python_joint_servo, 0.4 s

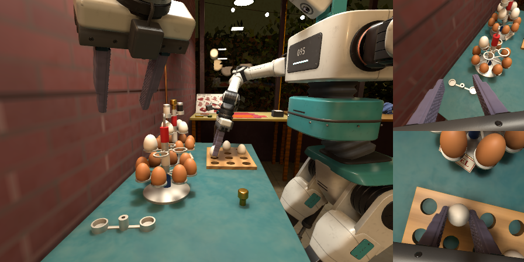R joints 84 56 -113 124 -126 65 77, 404 -222 44, 26 2 -97, 5 -100 0, 43. L joints 88 61 -73 66 -61 76 -54, 608 347 316, 38 -60 -71, -84 -54 0, 59. Torso joints 292. Base. Camera 483 698 339, 1 -98 -21, -100 0 -1
right.servo_j([1.462, 0.969, -1.974, 2.172, -2.191, 1.131, 1.339])
right.gripper.move(0.043)
left.servo_j([1.534, 1.065, -1.281, 1.156, -1.067, 1.319, -0.936])
left.gripper.move(0.059)
torso.move(0.292)
base.move(0.000, 0.000, 0.000)

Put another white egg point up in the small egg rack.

right.servo_j([1.558, 0.770, -1.868, 2.141, -2.016, 1.269, 1.421])
right.gripper.move(0.040)
left.servo_j([1.532, 1.067, -1.281, 1.158, -1.066, 1.317, -0.937])
torso.move(0.293)
